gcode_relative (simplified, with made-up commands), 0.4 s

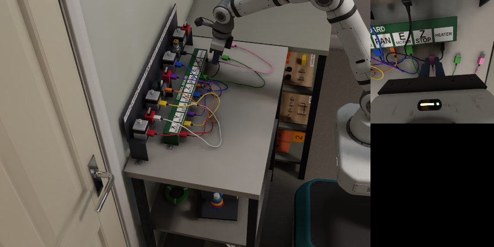R 616 -201 65, 17 -3 -98, -11 -99 1, 13. Base. Camera 438 1260 1314, 14 -66 -73, -99 -15 -6

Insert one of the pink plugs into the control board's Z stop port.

G91 G1 X8.1 Y9.3 Z-27.2 A0.0 B0.0 C0.0 S0.0
